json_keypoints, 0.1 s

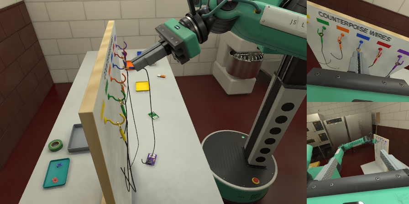R 348 -80 836, -1 100 -7, 100 1 -1, 110. L 592 696 547, 81 40 -43, 47 -88 5, 3. Base. Camera 498 1070 727, 13 -79 -59, -99 -16 -1
{"right": {"points": [348.6, -199.5, 844.8, 282.8, -80.3, 836.6, 412.8, -79.4, 835.7]}, "left": {"points": [495.0, 647.2, 599.2, 597.1, 685.4, 547.6, 586.1, 706.0, 546.5]}, "base": [0.0, 0.0, 0.000]}

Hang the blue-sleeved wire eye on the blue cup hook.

{"right": {"points": [348.9, -199.6, 844.8, 283.1, -80.3, 836.6, 413.1, -79.4, 836.0]}, "left": {"points": [493.0, 646.4, 591.5, 597.2, 685.8, 545.6, 587.9, 703.8, 544.5]}, "base": [0.0, 0.1, 0.000]}
